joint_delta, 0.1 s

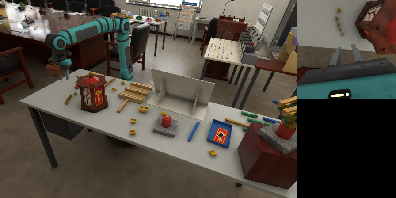R joints 31 3 94 1 83 -31, 603 -319 986, 0 1 -100, 0 100 1, 32. Camera 1557 223 1518, -83 0 -56, -5 100 7

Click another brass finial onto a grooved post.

R529498561496440471500
